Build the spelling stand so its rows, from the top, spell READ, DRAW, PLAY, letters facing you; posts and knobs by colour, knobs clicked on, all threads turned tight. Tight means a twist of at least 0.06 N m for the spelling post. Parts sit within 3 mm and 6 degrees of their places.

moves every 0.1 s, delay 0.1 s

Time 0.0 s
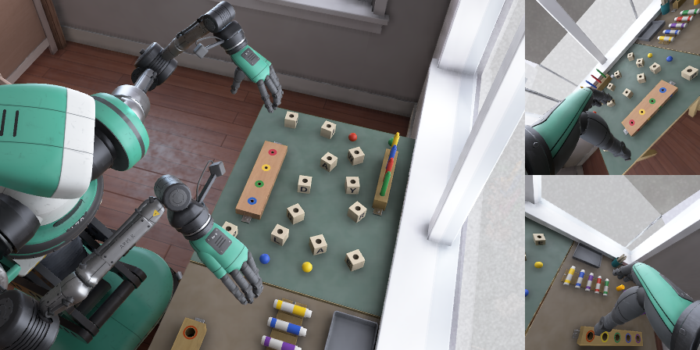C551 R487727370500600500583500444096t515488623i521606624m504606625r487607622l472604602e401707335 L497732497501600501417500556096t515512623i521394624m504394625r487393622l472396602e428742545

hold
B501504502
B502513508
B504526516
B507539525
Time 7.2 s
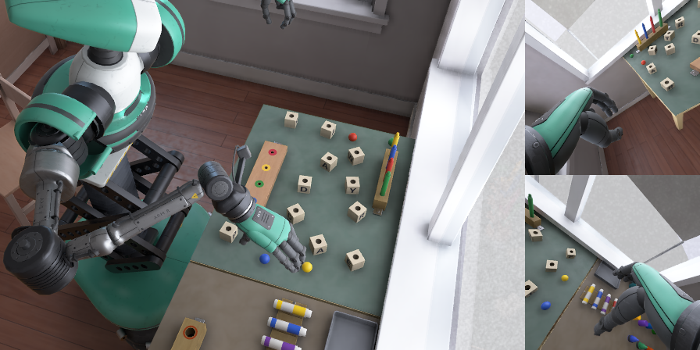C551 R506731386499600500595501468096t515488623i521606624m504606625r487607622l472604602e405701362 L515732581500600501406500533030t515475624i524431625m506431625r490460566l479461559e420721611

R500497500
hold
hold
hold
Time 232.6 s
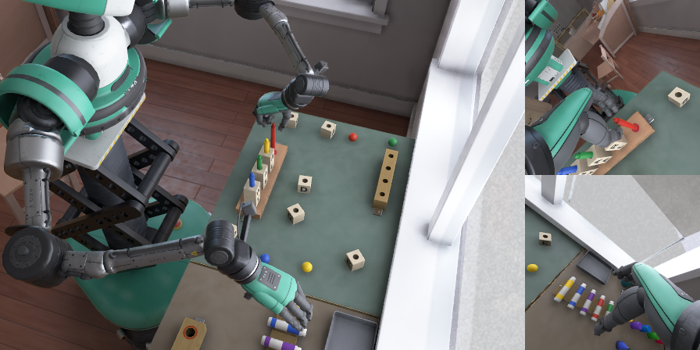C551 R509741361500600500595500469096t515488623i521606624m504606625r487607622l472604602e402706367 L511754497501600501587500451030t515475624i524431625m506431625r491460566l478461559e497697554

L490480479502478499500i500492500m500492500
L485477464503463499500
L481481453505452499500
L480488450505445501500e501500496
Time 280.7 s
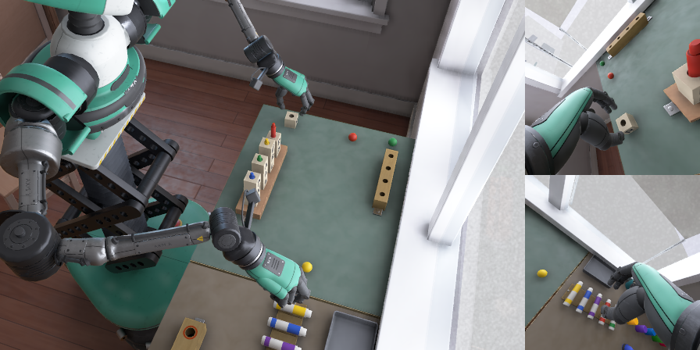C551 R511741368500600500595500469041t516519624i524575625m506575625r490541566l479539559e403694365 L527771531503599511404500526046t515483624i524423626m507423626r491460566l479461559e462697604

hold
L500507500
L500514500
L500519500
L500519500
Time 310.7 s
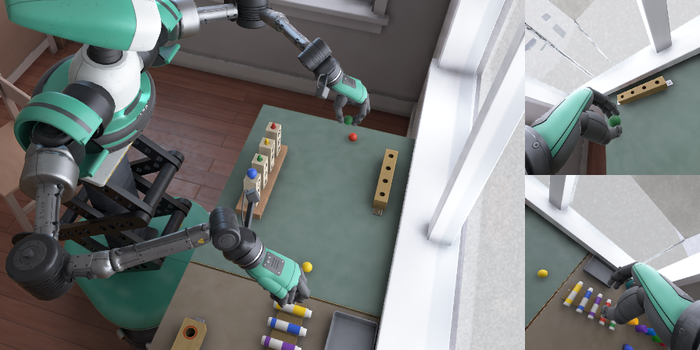C551 R511742368500600500595500469041t516519624i524575625m506575625r490541566l479539559e404707362 L555745491502600501400502509019t515471625i523439625m506437625r490458559l478460554e496713570

L446500476500509501500
L446500476500508501500
L446501476500507501500
L446501476500507501500e505500490
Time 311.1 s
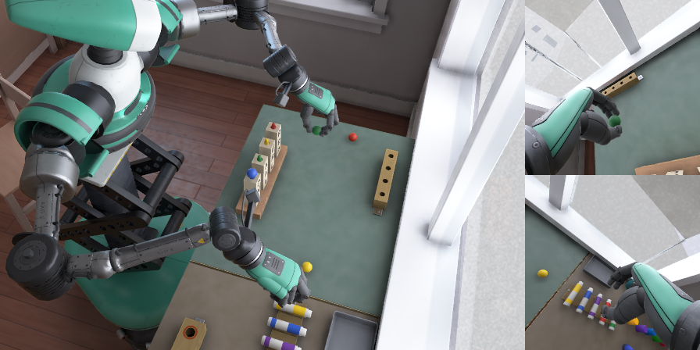C551 R511741368500600500595500469041t516519624i524575625m506575625r490541566l479539559e404707362 L536745483502600501402501519019t515471625i523439625m506437625r490458559l478460554e496714570

L446501476500507501500
L446501477500506501500
L450502478500505501500
L457503481500504501500
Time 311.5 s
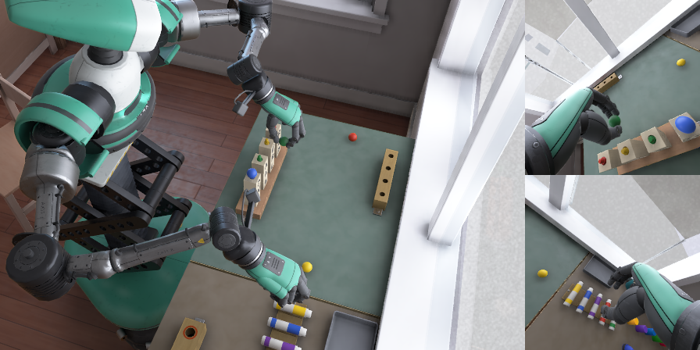C551 R511741368500600500595500469041t516519624i524575625m506575625r490541566l479539559e404707362 L512746473501600500404501528019t515471625i523439625m506437625r490458559l478460554e499715563

L468503486500503501500
L479503491
L488503495500501500500
hold
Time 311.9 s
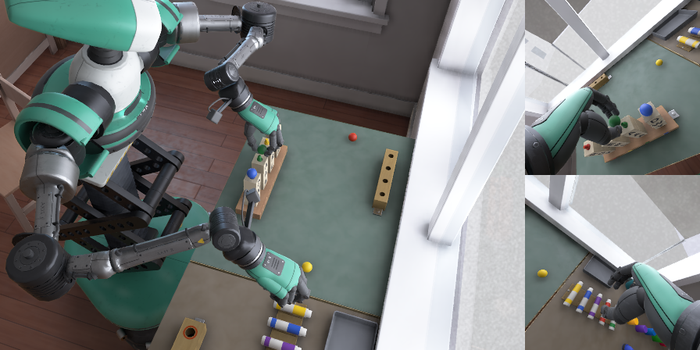C551 R511741368500600500595500469041t516519624i524575625m506575625r490541566l479539559e404707362 L502747468501600500405501531019t515471625i523439625m506437625r490458559l478460554e501717557

hold
hold
L500502499
L499505499t499493498
L498507499
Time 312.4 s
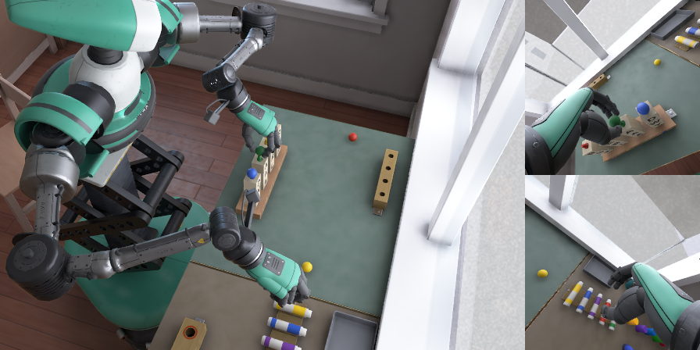C551 R511741368500600500595500469041t516519624i524575625m506575625r490541566l479539559e404707362 L502748468501600500405501531019t515471625i523439625m506437625r490458559l478460554e501717556

L499506500e500499503
L500505500
L500504500
L500504500
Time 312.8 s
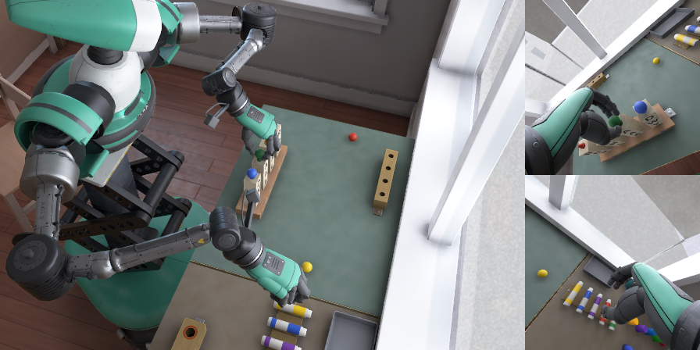C551 R511741368500600500595500469041t516519624i524575625m506575625r490541566l479539559e404707362 L502751468501600500405501531019t514471624i523439625m506437625r490458559l478460554e501717557

L500503500
hold
hold
hold
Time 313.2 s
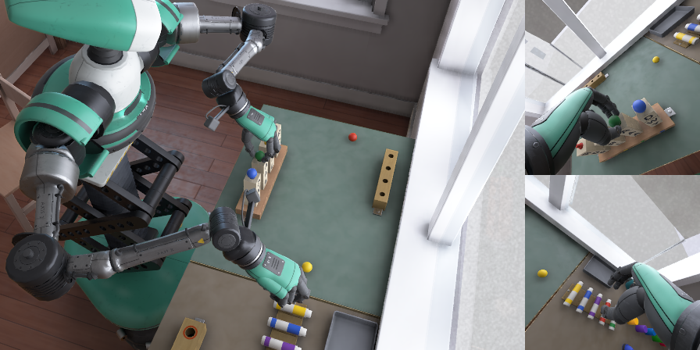C551 R511741368500600500595500469041t516519624i524575625m506575625r490541566l479539559e404707362 L502752468501600500405501531019t514471624i523439625m506437625r490458559l478460554e501718557

L500500500t500497499i500501499m500502499
L500501500t500501500i500501500m500501500
Li500499500m500499500
Lt500501500i500498500m500498500
L500498501t500502500i500497500m500497500
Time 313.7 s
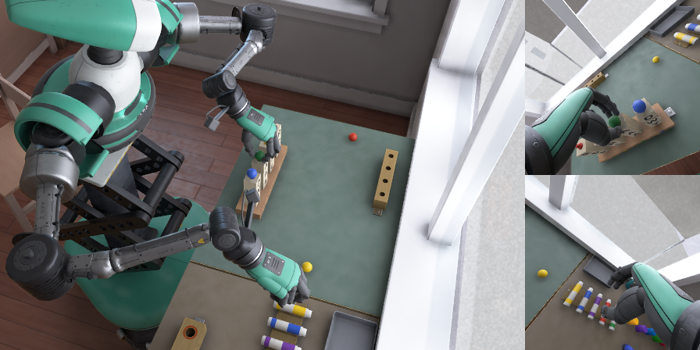C551 R511741368500600500595500469041t516519624i524575625m506575625r490541566l479539559e404707362 L502752468501600500405501531021t514473624i524439625m506436626r490458559l478460554e501718557

L501496502t500503500i500496500m500497500
L501492502i500495500m500496500r500500501l500500501
L500489501t501495500i500502500m500504500r500502507l501501506
L500488500t501493500
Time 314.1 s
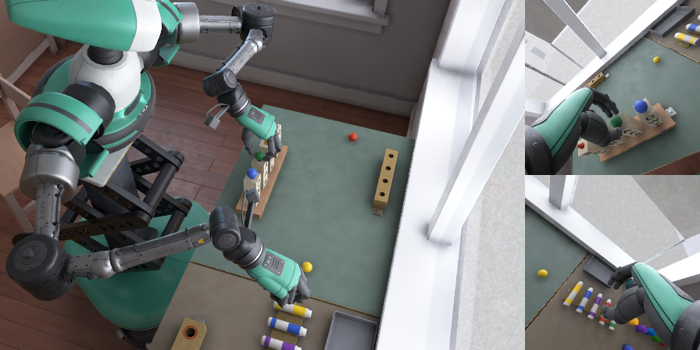C551 R511741368500600500595500469041t516519624i524575625m506575625r490541566l479539559e404707362 L502750469501600500405501531028t514475624i524434625m506432626r490458560l478460554e501717557

L500489499m500506500
L500493500t501495500i500504500m500506500l500500501
Lt500495500i500504500m500506500
Lt500495500i500504500m500506500
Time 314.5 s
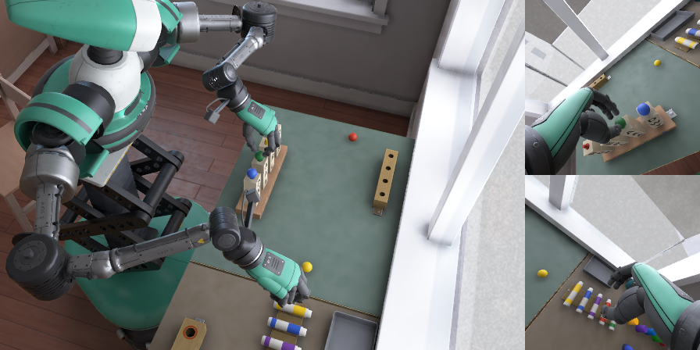C551 R511741368500600500595500469041t516519624i524575625m506575625r490541566l479539559e404707362 L502747468501600500405501531013t515468625i524439625m506440626r490460566l479461560e501716557

L500500500t500495500i500504500m500506500
L500501500t500495500i500504500m500506500
L500503500t500495500i500505500
L500505500t500495500i500505500
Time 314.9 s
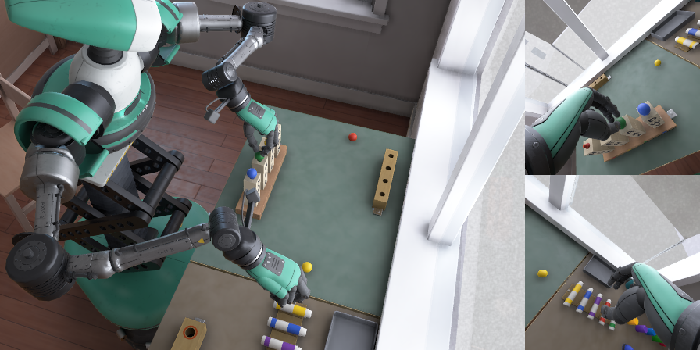C551 R511741368500600500595500469041t516519624i524575625m506575625r490541566l479539559e404707362 L502747468501600500405501531000t515461625i524444625m506448626r490460566l479461560e501716557

L500506500t500496500i500505500
L499509500t501492497i499502499m500504498r500500499l500500499
L499511500r500499498
L499512500l500500498
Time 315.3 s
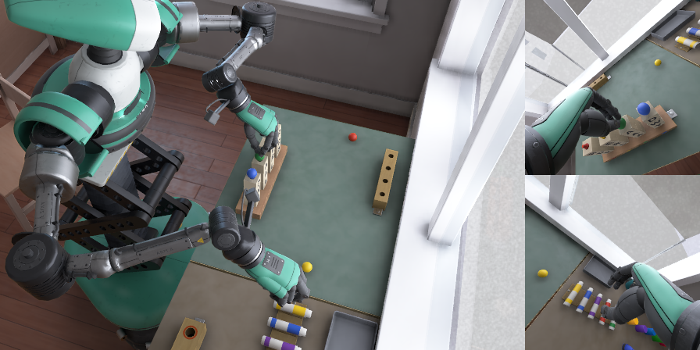C551 R510741368500600500595500469041t516519624i524575625m506575625r490541566l479539559e404707362 L502748468501600500405501531000t515460625i524449625m506448626r490460566l479461559e501717557

L500513500r500500498
hold
hold
L500508499
L499504500
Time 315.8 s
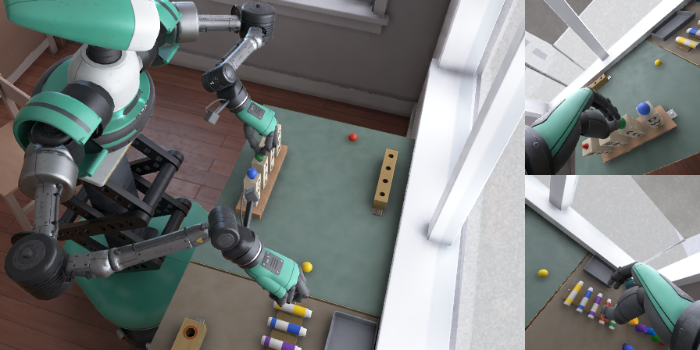C551 R510741368500600500595500469041t516519624i524575625m506575625r490541566l479539559e404707362 L502748469502600500405501531000t515460624i523448625m506448625r490460563l478461557e501717557

L499501500t500498499i501496501m500499500
L499498500t500508500i501488501m500489500r500500502l500500501
Lt500515500i501484501m500484500l500500502
L500498499t500517500i500487500m500485500
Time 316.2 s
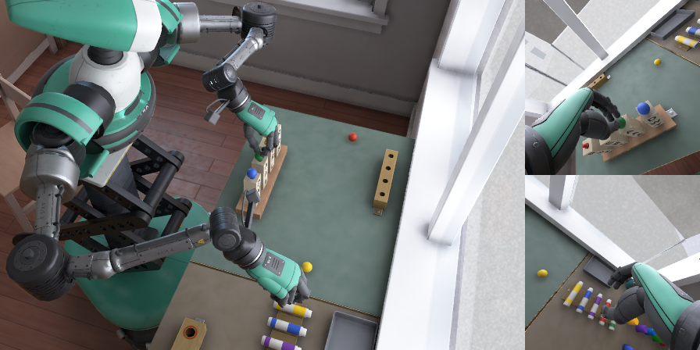C551 R511742368500600500595500469041t516519624i524575625m506575625r490541566l479539559e404707362 L502747468501600500405501531007t515463624i524441625m506442625r490460564l478461558e501717557

Lt500510500r500500501
L500500500i500497500
L500503501
L500506501
